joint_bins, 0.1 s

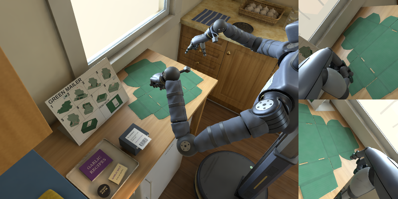R joints 49 42 -36 108 53 -84 18, 569 -200 1091, 0 0 -100, 91 40 0, 72, tips 15 -12 123, 15 105 124, 6 44 75, -10 40 67, -22 39 59. L joints 49 37 -34 106 51 -87 16, 575 181 1091, 0 0 -100, -90 43 0, 0, tips 23 -46 83, 17 -51 125, 6 -44 75, -10 -40 68, -22 -38 63. Torso joints 796. Base. Camera 146 882 1957, 38 -53 -76, -81 -58 0

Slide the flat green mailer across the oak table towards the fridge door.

129 126 126 123 127 129 125 185 128 131 129 128 122 129 128 128 128 128 128 128 128 128 128 129 126 126 124 124 131 126 0 128 128 128 128 128 128 128 128 128 128 128 128 128 128 128 128 128 128 128
